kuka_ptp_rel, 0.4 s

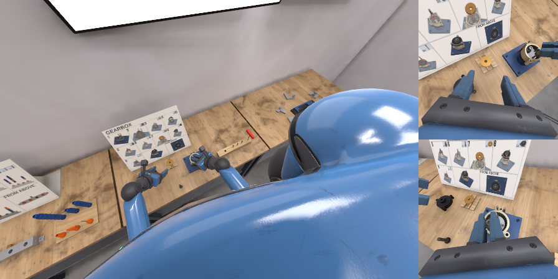R joints -7 -27 116 27 -42 146, 418 -105 118, 69 39 -61, 49 -87 0, 13. L joints -6 -18 120 23 -69 144, 430 94 136, 49 -42 -77, -65 -76 0, 60. Torso joints 831. Base. Camera 89 -32 881, 45 -24 -86, -47 -88 0

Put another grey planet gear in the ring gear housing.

R: PTP_REL {A1 0.08, A2 0.46, A3 -3.41, A4 1.71, A5 2.58, A6 -2.24}
R: GRIP(0.2)
